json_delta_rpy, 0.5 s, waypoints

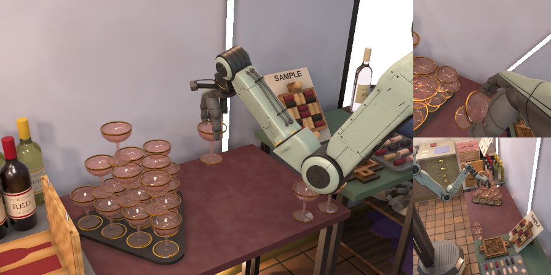R 639 149 1066, 0 0 -100, 95 -31 0, 78, tips 19 8 149, 31 105 150, 8 105 150, -13 52 68. Base. Camera -396 780 1638, 77 -46 -45, -50 -86 2

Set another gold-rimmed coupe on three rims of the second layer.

{"arm": {"position": {"x": 14.6, "y": 161.6, "z": 52.1}, "rotation": {"roll": 0.1, "pitch": -0.1, "yaw": 2.1}, "grip": 0.55, "thumb": {"thumb_x": 0.6, "thumb_y": 14.9, "thumb_z": -0.1}, "index": {"index_x": -1.1, "index_y": -8.1, "index_z": -0.1}, "middle": {"middle_x": -0.2, "middle_y": -7.0, "middle_z": -0.5}, "ring": {"ring_x": 0.0, "ring_y": 0.1, "ring_z": 0.0}}, "base": {"forward": -0.1, "left": 0.0, "turn_left": 0.0}}
